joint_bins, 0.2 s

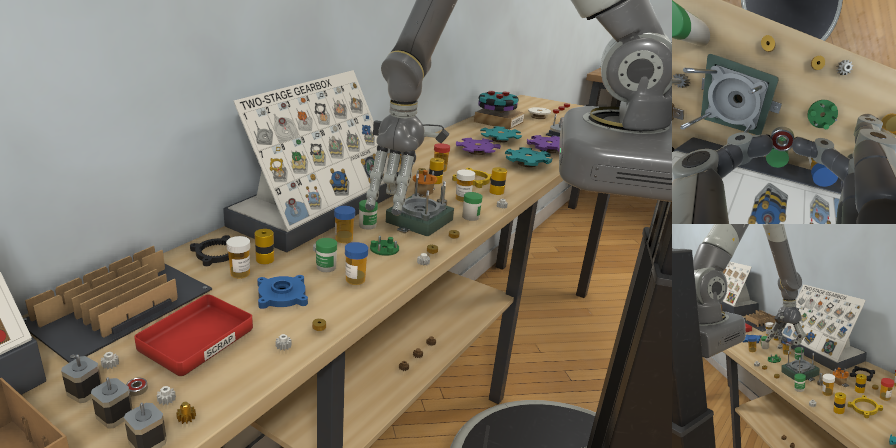R joints 2 33 -5 124 -1 26 -104, 491 -52 114, 0 -1 -100, 8 100 -1, 23, tips 0 -26 158, 30 103 173, 0 20 160, -30 103 173. Torso joints 892. Base. Camera 221 1211 647, 28 -85 -44, -95 -32 1

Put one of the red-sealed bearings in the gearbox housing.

148 128 129 133 129 123 112 13 128 128 128 128 128 128 128 128 128 128 128 128 129 128 128 128
